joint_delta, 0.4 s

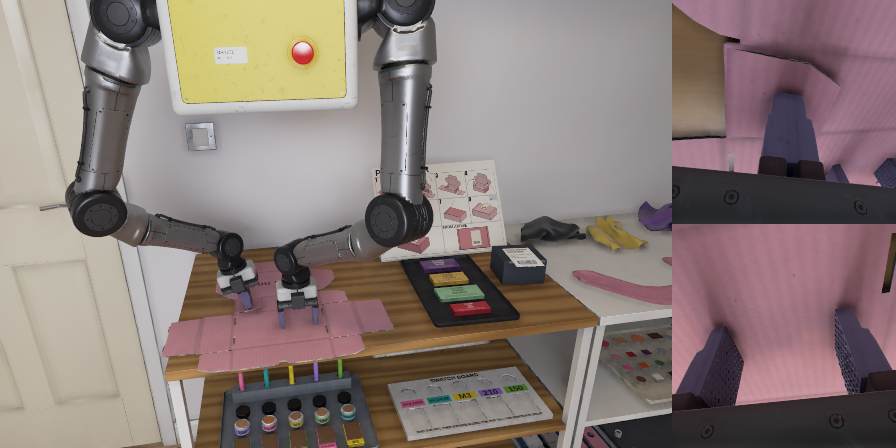R joints -14 2 -46 77 -9 -66 42, 155 -8 15, 0 0 -100, 13 -99 0, 70. L joints -1 26 -54 83 25 -51 52, 243 132 21, 4 -24 -97, 13 -96 24, 0. Torso joints 738. Base. Camera -875 -98 677, 93 -1 -37, -2 -100 -3

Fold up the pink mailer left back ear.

R504497500484499512501501 L481552517627483408539501 B500500500
